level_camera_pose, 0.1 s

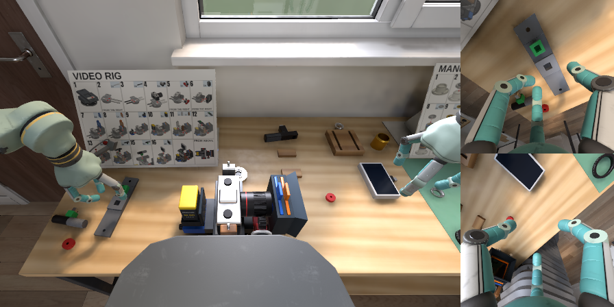R 394 375 257, 0 100 -1, 18 -1 -98, 78, tips 0 -47 147, 41 23 147, -41 24 146. L -351 503 296, 0 100 0, 99 0 -13, 43, tips 0 62 147, 11 -6 146, -12 -7 147. Base. Head -1 49. Camera 566, 0 76 66, 100 0 0
R598594314500600499518499402078t500500500i500500500m500500500 L412626324500600500599500487043t500500500i500500500m500500500 B500500500 E500500

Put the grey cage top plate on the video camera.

Ri501500500m500500501 L412633324500600500599500486043i501500500
